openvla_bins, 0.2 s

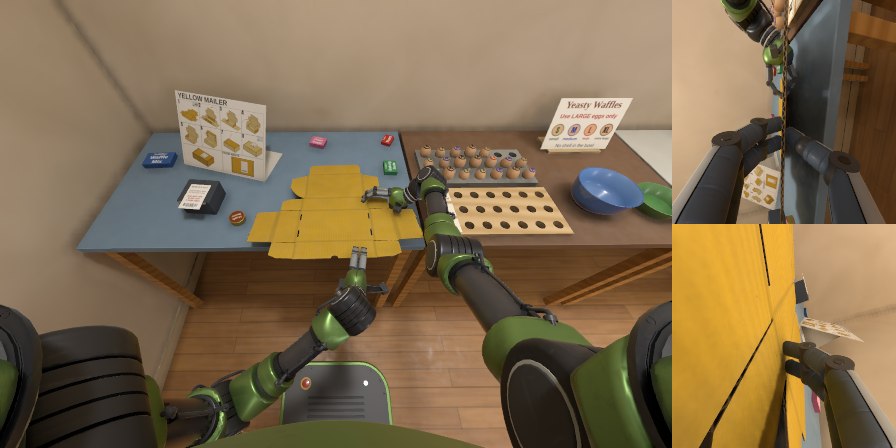R 110 -88 918, -97 2 25, -17 -76 -63, 0, tips 0 -8 144, 12 5 146, -12 6 146. L 67 86 719, 16 -64 75, -4 76 65, 0, tips 0 7 144, 12 -8 146, -12 -6 146. Base. Camera 1574, 0 -57 -82

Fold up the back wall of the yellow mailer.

128 128 124 175 131 112 0 128 128 128 128 128 128 128 128 128 128 135 135 128 128 128 0 128 128 128 128 128 128 128 128 128 128 128 128
